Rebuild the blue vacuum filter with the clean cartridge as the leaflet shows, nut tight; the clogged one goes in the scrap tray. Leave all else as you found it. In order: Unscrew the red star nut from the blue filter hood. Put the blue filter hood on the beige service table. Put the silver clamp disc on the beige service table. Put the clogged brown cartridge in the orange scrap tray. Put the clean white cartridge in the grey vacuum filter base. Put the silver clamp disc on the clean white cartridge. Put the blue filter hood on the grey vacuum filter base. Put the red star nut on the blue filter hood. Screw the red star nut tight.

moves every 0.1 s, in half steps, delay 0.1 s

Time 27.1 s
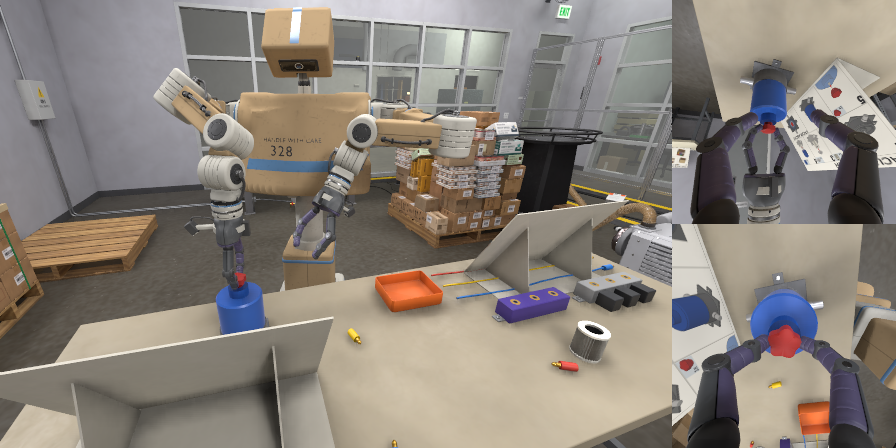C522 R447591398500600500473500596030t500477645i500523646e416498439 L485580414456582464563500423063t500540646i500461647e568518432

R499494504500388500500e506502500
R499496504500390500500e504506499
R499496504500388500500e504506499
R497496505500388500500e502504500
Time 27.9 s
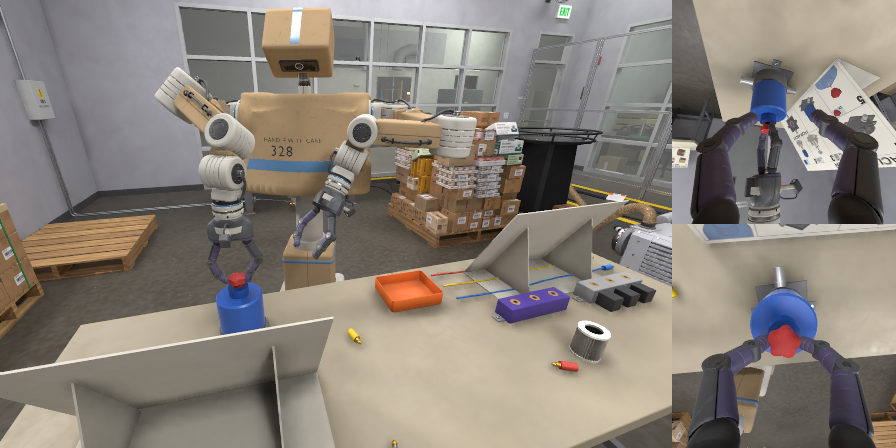C522 R447591398500600500406500466030t500477645i500523646e416497439 L485580414456582464563500423063t500540646i500461647e568518432

R499494502500386500500
R499496502500410500500
R497496503500454500500
hold
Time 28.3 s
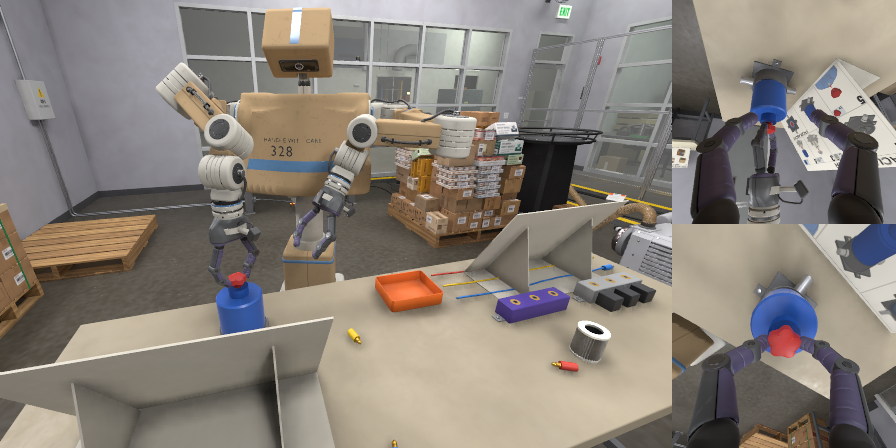C522 R447591398500600500442500418030t500477645i500523646e417495440 L485580414456582464563500423063t500540646i500461647e568518432

hold
Rt500529487i500459478
Rt500511497i500484495
Rt500499500i500501500
Rt500497500i500503500
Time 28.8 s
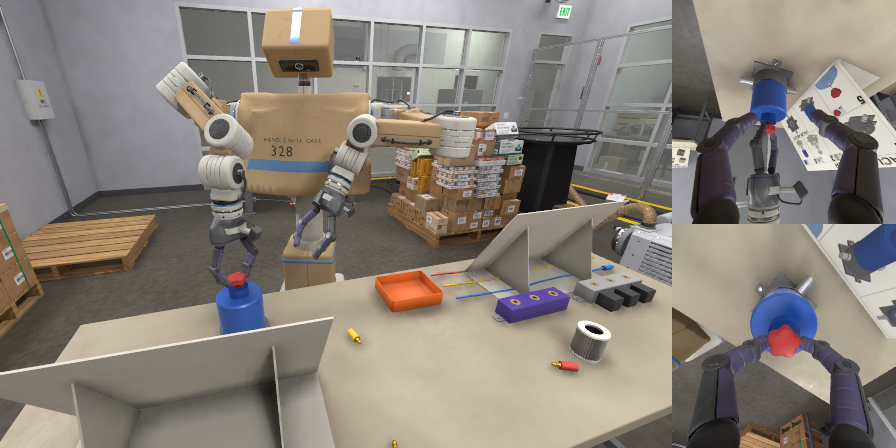C522 R447591398499600500442500418032t500475645i500524646e417495440 L485580414456582464563500423063t500540646i500461647e568518432

R499496504t500496500i500505500
Rt500493500i500508500
Rt500493500
Rt500496500
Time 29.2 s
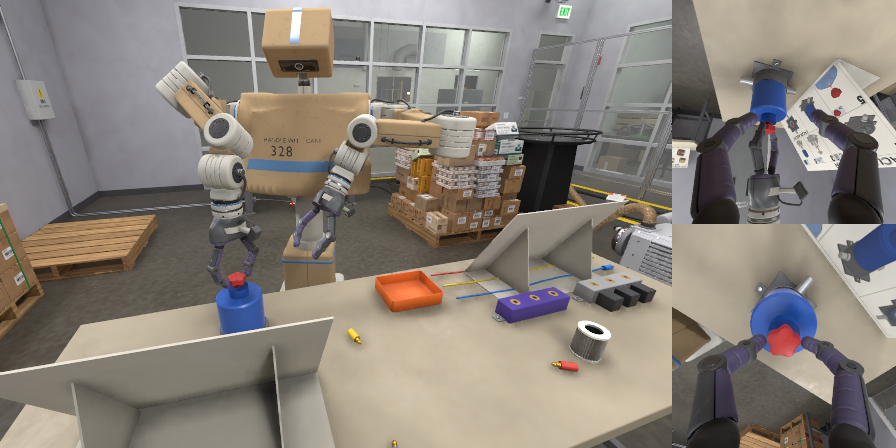C522 R447591398500600500442500418046t500468645i500531646e417494440 L485580414456582464563500423063t500540646i500461647e568518432

R499498504500508500500
R499498502500544500500t500500501
R499498502500582500500
R499498502500602500500
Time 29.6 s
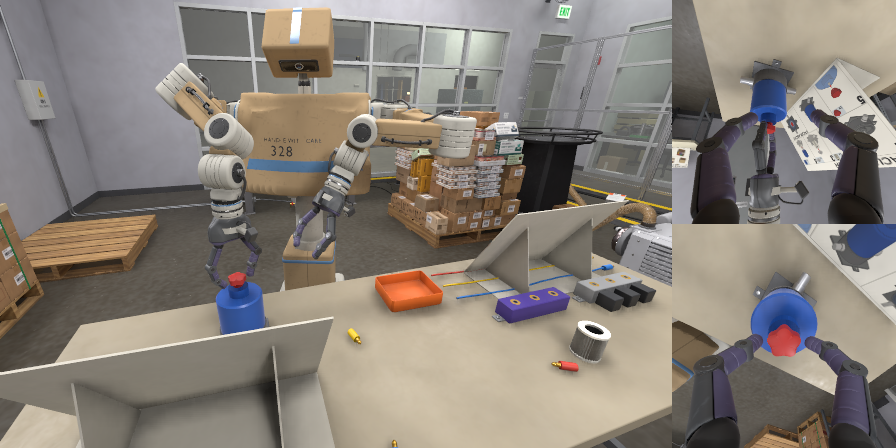C522 R447591398500600500420500440050t500467646i500533646e417496440 L485580414456582464563500423063t500540646i500461647e568518432

R497498505500604500500
R499498504498604500500
R499498504500606500500
R499496504500606500500
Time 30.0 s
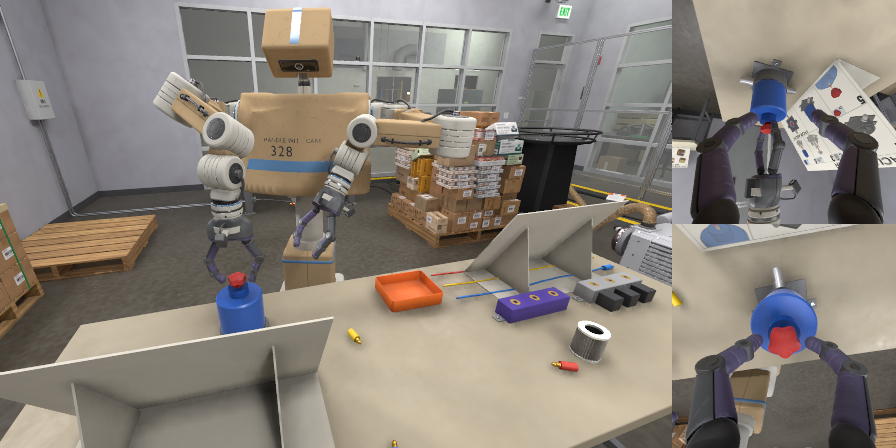C522 R447591398500600500401500513050t500467646i500533646e415501438 L485580414456582464563500423063t500540646i500461647e568518432

R497498505500606500500
R497498505500606502500
R499498504500606502500e510508500
R499498504500606500500e511498501
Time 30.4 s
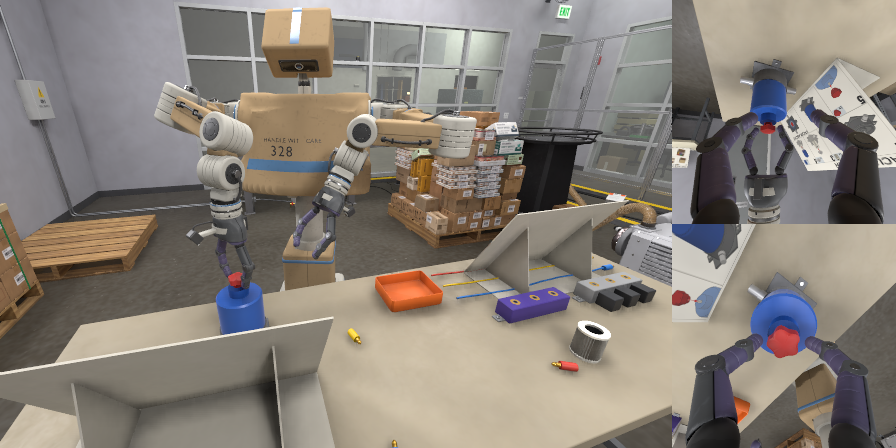C522 R447591398500600501438499578050t500467646i500533646e414504438 L485580414456582464563500423063t500540646i500461647e568518432

R499496504500606500500
R499498504500606500500e502502500
R497498505500608500500
R497496505500604500500e506502500
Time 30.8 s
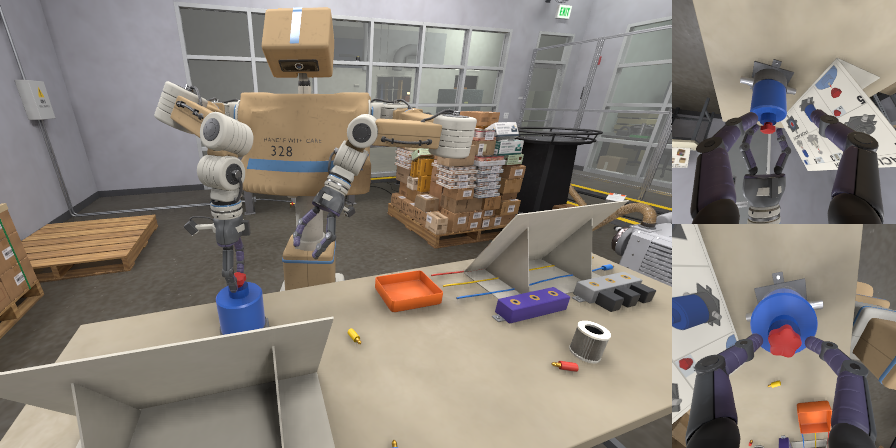C522 R447591398500600500510500599050t500467646i500533646e414504438 L485580414456582464563500423063t500540646i500461647e568518432

R497498505500606500500e506502500
R499498504500606500500e506500500
R499498504500608500500e506502500
R499496504500604500500e506500500
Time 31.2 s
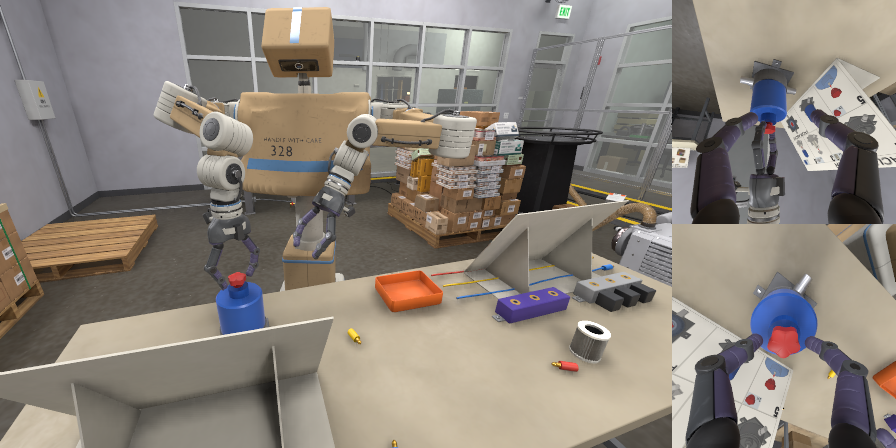C522 R447591398500600500577500563050t500467646i500533646e414503438 L485580414456582464563500423063t500540646i500461647e568518432

R499496504500606500500
R497498503500606500500e502504500
R497500505500604500500e504498501
R499496504500606500500e504496501
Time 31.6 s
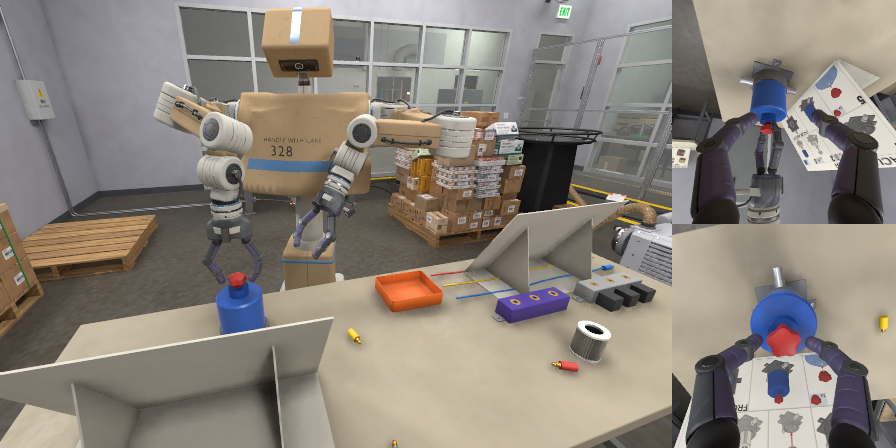C522 R447591398500600500600500491050t500467646i500533646e414503438 L485580414456582464563500423063t500540646i500461647e568518432

R499496504500606500500
R497498505500606500500e508506500
R497500505500606500500e506500500
R499496502500604500500
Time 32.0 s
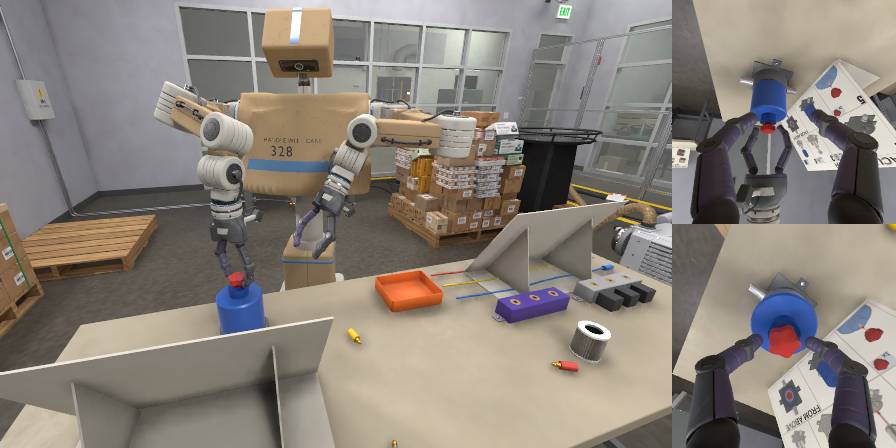C522 R446591398500600500565500424050t500467646i500533646e414503438 L485580414456582464563500423063t500540646i500461647e568518432

R499496504500606500500e504508499
R499498504500608500500
R499498504498600500500
R499498504500562500500
